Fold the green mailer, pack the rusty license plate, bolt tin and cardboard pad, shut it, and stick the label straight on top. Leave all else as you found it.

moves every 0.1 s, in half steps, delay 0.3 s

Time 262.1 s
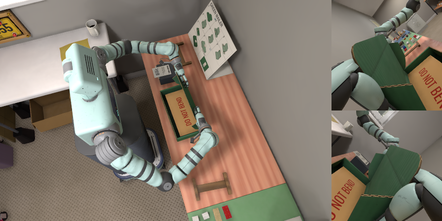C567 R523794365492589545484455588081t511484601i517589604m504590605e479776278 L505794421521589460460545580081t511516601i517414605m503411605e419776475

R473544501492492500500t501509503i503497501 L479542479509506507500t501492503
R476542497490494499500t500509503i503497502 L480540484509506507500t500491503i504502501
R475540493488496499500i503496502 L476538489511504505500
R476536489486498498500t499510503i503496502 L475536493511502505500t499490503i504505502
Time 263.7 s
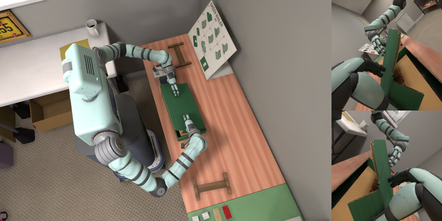C567 R511808360492594534480465591081t512490603i518589604m504588605e472778271 L492809417515593466463537585081t513510603i518409603m503410605e411780475

R464432510484560499500t500505501i500500499m500498500e510460478
R466450530489562501500t500510502i500496501m500497500e519486512
R472472554495564503500t500496499i500505499m500501500e528514548 Lt499494501
R477488573499564502500e533538582 Lt499495501
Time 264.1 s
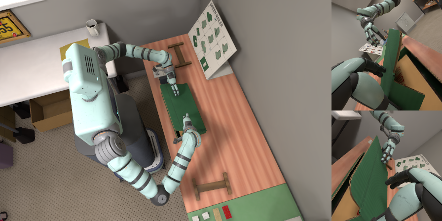C567 R508793356500598519502481598076t512494604i518582606m503585605e475768262 L492809417515593466463537585081t512510603i518410604m503410605e411780475

R479494579502566499500e531548609
R479498581502566499500e526548628 Lt500496501
R478498583502566499500e513546645
R477498581501564498500e490546657 Lt500497501
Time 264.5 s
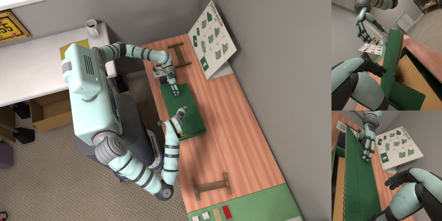C567 R502787366507599511548487587071t513498605i518582605m503583605e480770271 L492809417515593466463537585081t512509604i517412605m503410605e411780475

R476500576501562498500 Li501507502
R477508564500556500500
R479532536498532506500 Li500506502
R481554509496510507500e486512506 L501494502504502501500t500497500i500505501
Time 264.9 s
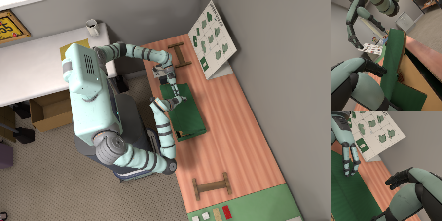C567 R497787386513599507586485548074t513496605i518583605m503583605e480783311 L492809417514593467463536585081t513509604i518413605m503410605e411780475

R479560492498502508500e498506479 L513476512514502502500t500498500
R477560487498500506500e495508474 L527460520522504502500i501499500
R474558488499500504500e495508476 L548462516529504500500t500502500i500492498
R476556491499500504500 L565476506532502499500t500504499i500491497
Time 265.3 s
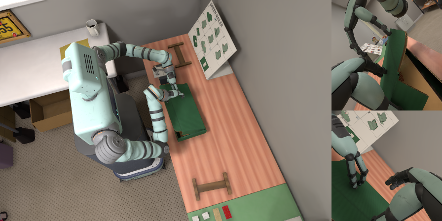C567 R493793394512599503595487530074t513496605i518583605m503583605e474787319 L492808418514593467463536586081t513508604i518417606m503410605e412780475

R479552492499498504500 L576498490528502496500i500494498
R483548493499498504500 L581518473521500493500
R488548492499500504500 L581532463517500492500t500501500
R490542493499500504500e503498488 L581540459517500492500i500497499
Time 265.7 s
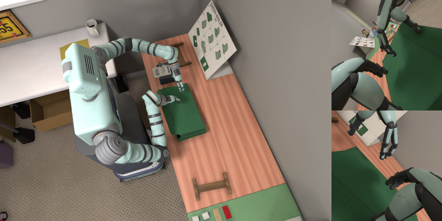C567 R488808392508600502595492530073t513497605i518583605m503583605e473789313 L505802422513598489465515593081t513509604i518414605m503410605e429770475

R493522496t499498499 L577546457517500492500
L565552462514500494500
L532570474510500495500
R498498499 L501576484503500497500
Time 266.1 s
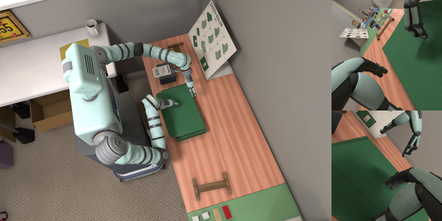C567 R486817391506600501595494530073t513497605i518583605m503583605e472790310 L521809416517599500466506594081t513511603i518413605m503410605e441770465

L492546491
L494514498
hold
hold
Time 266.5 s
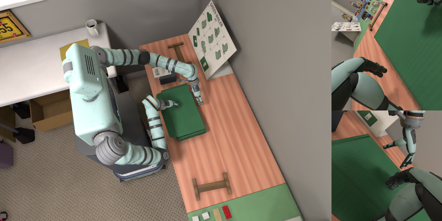C567 R486818391505600501595495530075t513495604i518583605m503583605e472789310 L530824410519598507467500594081t513511603i518412604m503410605e447773453

R499498498t500500501
hold
R499498498t500501501 L499496498
hold
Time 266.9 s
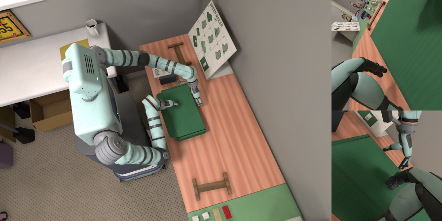C567 R485818391505600501595495530075t512495604i518583605m503583605e472789310 L529826410520598507467500594081t513511603i518412604m503410605e447774452

Rt500501500
hold
Rt500500499
hold
R496504499504500493500 L495498496
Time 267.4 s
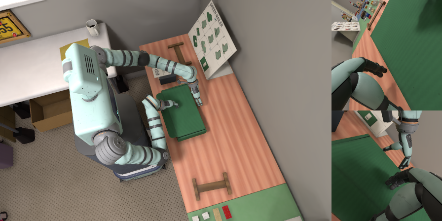C567 R485818391505600501595495530074t512496605i518583605m503583605e472789310 L529826410520598507467500594081t513511603i518412604m503410605e447774452

R492512498507500483500 L489498495
R488518497507500477500t501502500 L483498495
R487520496507500475500 L481500494
R489520495507500475500 L487500496
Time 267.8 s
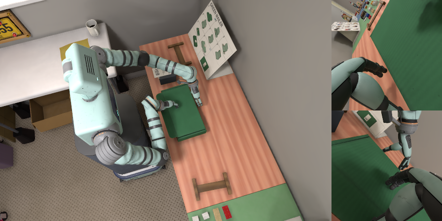C567 R485819391509600503595491530075t512495604i518583605m503583605e472789310 L529826410520598507466500594081t513511603i518412604m503410605e447774452

R495518496507500475500e504500495
R499518498508500473500t502500501e504498499
R499518498508500473500
R497516497508500473500
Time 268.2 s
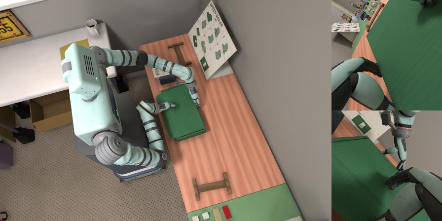C567 R483822390526596508592473529073t512497604i518583605m503583605e471791308 L526826409520598507466500594081t512510603i517411604m503410605e444776454

R499514498507500475500 Li502499500
R501514498507500475500t502500500 Lt502500500
R500516500510500474500
R504516499509500476500 Lt502501500
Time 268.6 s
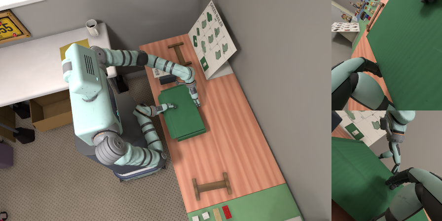C567 R483824390544589514584454527074t512496604i518583605m503583605e470791307 L526826409520598507466500594081t512510603i517411604m503410605e445776454

R510512501506500479500e502498509
R508500502505500483500e503496511 Li502500500
R506498502504502485500t500506502
R510492503504502485500 Lt503500500i503500500
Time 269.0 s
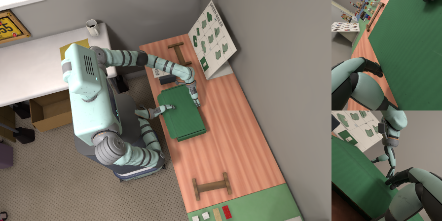C567 R484826390557580518576440524078t514492603i518583605m503583605e469792308 L526827409519598507466500594081t512511603i517411604m503410605e445776453

R512486501504500487500t500507502
R518480503500500500500t500507502m500499500 Li503499500
R526474505496502515500t500508502
R525472507493500523500t499508502 Li504498500
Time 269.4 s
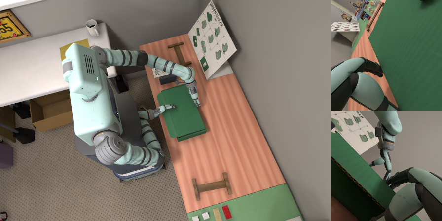C567 R485825391565574520570432522078t514493604i518583605m503583605e469792309 L526827409520598507466500594081t512510603i517412604m503410605e445776454

R523476507491500524500t499510502i500498501 Lt505502500
R522480504491502524500t499511502m500497501e524482503
R524484505491502524500t500512502i500496501e524482503
R529488506490502528500t500512502i500494501m500495501 Lt507500500
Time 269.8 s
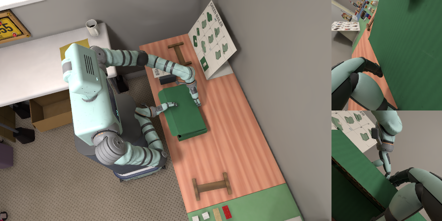C567 R488819392555582518578443525081t513491604i518586604m503586604e472790308 L527826410519598507465500594081t510511603i515411604m503410605e445775453

R539492509489502532500t500513502m500494501 Lt508499500i507498500
R541502510489500532500t500513502i500491502m501492501 Lt509499500
R535514508489500530500t499512502i500488503m501488502 Lt510501500i509498500
R531524507489502530500t499511502i500484504m501484503 Lt510502500i510498500
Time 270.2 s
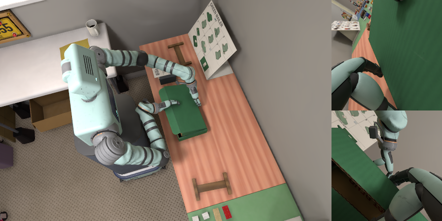C567 R489815392542590513585456527081t513494604i518588604m503588604e474788309 L527826410519598508465500594081t509511603i513411604m503410605e445775453

R529530506489502532500i500480505m501480504e517484507 Li511498500
R522532502491502531500i500476506m500477505 Lt511501500
R513530499490502528500i499473507m500474505 Lt512500500i511498500
R505526497491500524500t499514503i499475505m500476504 Li511499499
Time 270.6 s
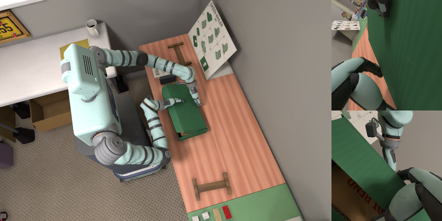C567 R493814394532594510590466529081t513495604i518596600m504597601e477786310 L527826410519598507465500594081t510510603i514411604m503410605e445775453

R499514498494500519500i499484502m500483501 Lt509499500
R493514494494502519500t500518503i500486501m500484501 Lt507498499
R488514492494502521500t500520504i500489501m500486501
R483516493493500519500t501519504i499492501m499488501 Lt504497500i506498499
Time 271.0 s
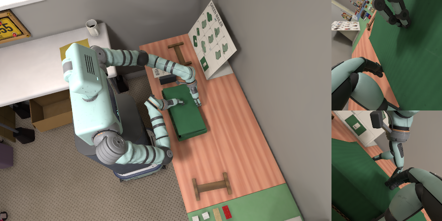C567 R495818394522597507593477530079t512489603i518579607m504582606e478785310 L527826410519598507465500594081t517511603i520411604m503410605e445775453

R485512496t501519504i499494501m499488501 Lt500497500
R483508495t501515503i499497501m499489500 Lt496496501
R479508494498502506500t501513502i500498501m500489500 Lt494497500i503497499
R481510494t501507501i500501500m500491500 Lt496502501i501497499
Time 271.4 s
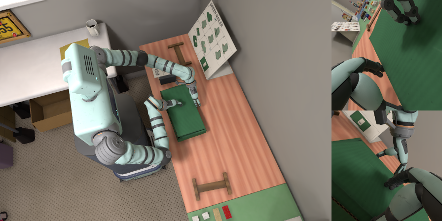C567 R492819393516599505594484530073t512495605i517578607m503583607e477786310 L526826409519598507466500594081t521509602i523412605m503410605e445775454

R485514496498500508500t501502500i500503499m500494500 Lt495503501
R488516497t501498500i500504499m500497501e504498499 Lt496503500i500498499
R490516497498500508500t501496499i500506498m501498500 Lt499502500i499499500
R492512498t501493498i501507498m501498500 Lt499501500i498500500
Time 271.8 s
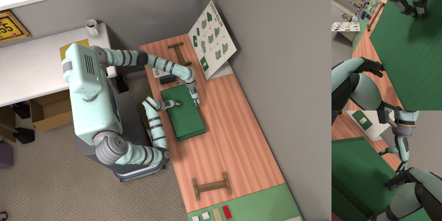C567 R489820392515599504594485530065t512503606i517579607m503581606e475788310 L526826409520598507466501594081t516508603i523410604m503410605e444776454

Rt500491498i501506498m501498500 Li498500500
Ri501506498m501499500 Li497500500
Rt500495499i500507498m501499501 Li496500500
Ri500507498m501499501 Li497501500
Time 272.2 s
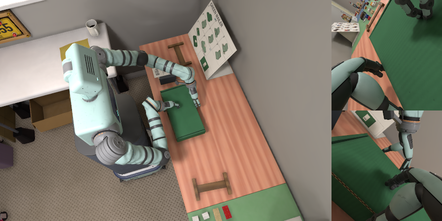C567 R487822392512599503595488530072t513498605i517582606m503584606e475788310 L526827409520598507466500594081t513511603i521410604m503410605e444776454

R499494498i500505499m501499501 L506492502t500494501i499507501m500506500
R499478496i500501500m501500501 L519486507t500489501i500512501m500512500
R499456487m501502500 L516464517t500487501i500515501m500512500
R499438475t500502500i500498501m500502499e499502487 L502436528t500487500i500513500m500512500
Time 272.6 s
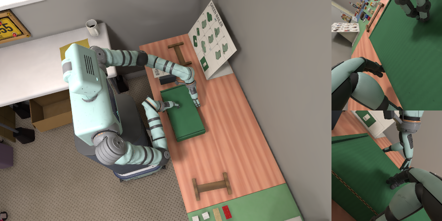C567 R487822391511599503595488530081t513492604i518589604m503584606e474788310 L527826409520598507467500594081t513509604i518412604m503412605e445775453

R501444461499488502500t500508501i500492501m500496499e519484462 L488428536497494495500t500488500i500513500m500512500
R509466448497470503500t500513500i500488500m499490499 L478438541492484491500t500488500i500512500m500512500
R513482441497460503500t500513500i500489500m499489500 L472454548487470486500t500487500i500512500m500512500
R518492438497462503500t500511500i500490500m500488500 L466470555483460480500t500489500i500505500m500511500
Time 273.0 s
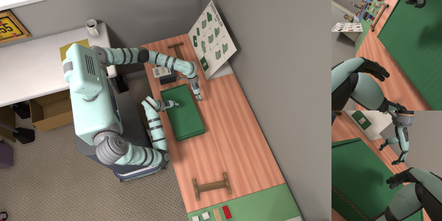C567 R488811386510599504594490533078t513494604i518585605m504585606e475787305 L528815415521598506465501594053t513494604i518429605m503427605e445771459

R519498433497472503500t500503500 L463476558479456477500t500497500i500505500m500505500e404540539
R523498421499482504500t500510500i500493500m500497500 L459480557477454477500t500497500i500503500m500504500
R525498412499488502500t500504500i500499500m500498500 L455482556478452475500i500502500
R525500405499488502500t500505500i500496500m500496500e484430398 L449486556480452476500t501489498i500507499m500505499
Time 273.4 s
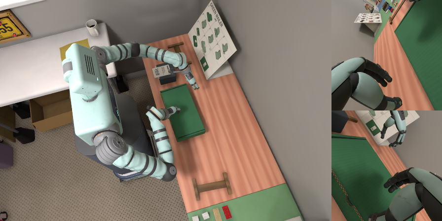C567 R491809375507600504583492556053t513507605i518573606m503572605e483777290 L523808425531595503445516582030t513482605i518439605m503439605e433773469

R525500407499488502500t500508499i500494499m500495499e477424406 L445490553481456478500t500499500i500501500m500501500
R527500414499490502500t501519497i500486498m500492499e471428419 L441492552483462480500t501492498i500506499m500503499
R526498418499490502500t500502500i500498500m500499500e468426430 L433494554485464481500t500503500i500498500m500499500
R524500415498490501500t499494501i500503501 L426498554484466483500
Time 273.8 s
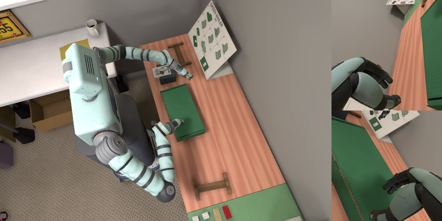C567 R496810355505600504576494564043t513512605i518568606m504568605e481764267 L513804437547588501426538555020t513477604i518444605m503443605e410783472

R525500412498490501500i500506501 L422500553484466483500t499504501e396532441
R527500406499490502500m500501500 L419502552486466484500i500498501
R526500410499490502500 L412502554486466484500
R523498421499490502500 L405504554486466484500
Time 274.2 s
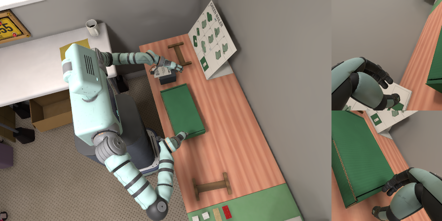C567 R503810334504600503570495571037t513516605i518565606m504566605e472743247 L497803450559581505421556525022t513478604i518443605m503443605e382793462

R520498431500492500500 L413506542486466484500
R519498433500492500500 L426506525488466484500
R514498450 L444510492489472487500
R508498479 L460514459493480490500
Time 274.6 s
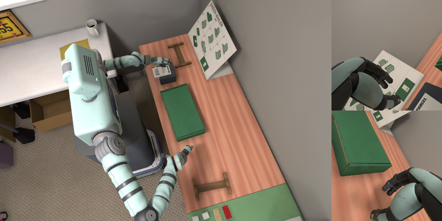C567 R508810317503600503565496576040t512513605i518565606m504566605e466731242 L480803460565575510425566502024t512479604i518442606m503443605e364794452

R503498497 L477510458495488495500
L491504481
L497502497498498499500
hold
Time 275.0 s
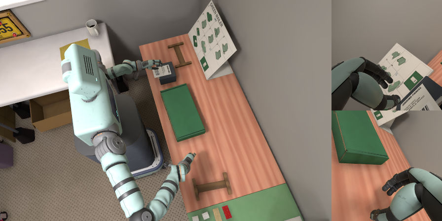C567 R510810309502600503563496577040t512513605i518566606m504566605e463724240 L469805456570570518432572484024t512479604i518442606m503443605e353796429

L499500504500500500500
hold
hold
R499498502 L501498504
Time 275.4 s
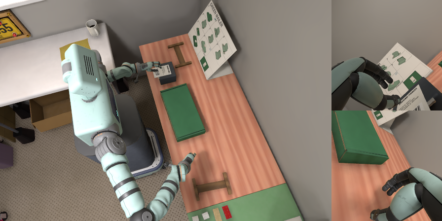C567 R511810309502600503563496577040t512513605i518566606m504566605e463724240 L468806455570569518433572483024t512479604i518442606m503443605e353796423

R499498504
hold
hold
hold
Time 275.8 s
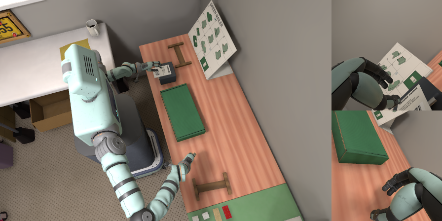C567 R511811309502600503563496577040t512513605i518566606m504566605e463724240 L469806455570569518433572483024t512479604i518442606m503443605e353796424

B495500500
B482502500
B467503500
B458504501
B459504501
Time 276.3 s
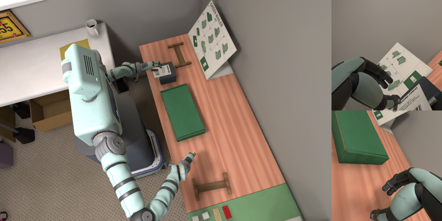C567 R510811309502600503563496577040t512513605i518566606m504566605e462725240 L469806455569570518433572483024t512479604i518442606m503443605e352796424

B467503500
B482501500
hold
hold
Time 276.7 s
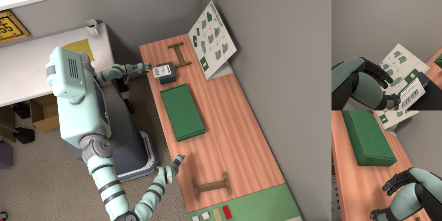C567 R493810306503600503563496577040t512513605i518566606m504566605e446724237 L450805452570569518433572483024t512479604i518442606m503443605e335796421

hold
hold
hold
hold
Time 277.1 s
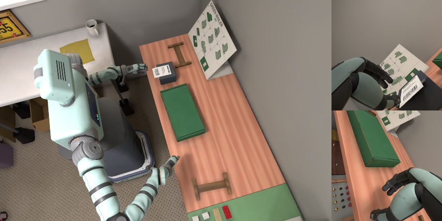C567 R490811305502600503563496577040t512513605i518566606m504566605e443725237 L448806452569570518433572483024t512479604i518442606m503443605e333797420

hold
hold
hold
L517524505503500490500
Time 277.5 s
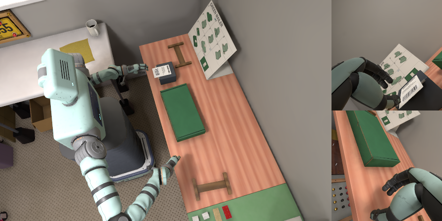C567 R489810305503600503563496577040t512513605i518566606m504566605e442724236 L447805451570569518433572483024t512479604i518442606m503443605e331796420

L525548507504502478500
L523550507505502476500
L521542508506500479500
L525526507504500487500
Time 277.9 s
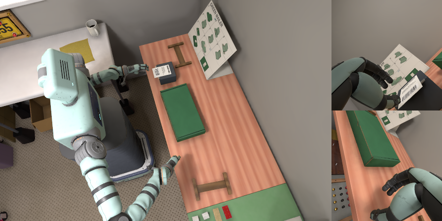C567 R490811305502600503563496577040t512513605i518566606m504566605e442725236 L449808452572567519435574483024t512479604i518442606m503443605e332796421

L529510508
L529502506
L525500507
L515498504
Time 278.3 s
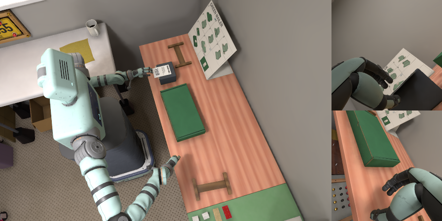C567 R489810305502600503563496577040t512513605i518566606m504566605e442725236 L455817453581555521447584487024t512479604i518442606m503443605e337798427

hold
hold
Lt500497500i500504499m500502500
Lt500495500i500506499m500505500
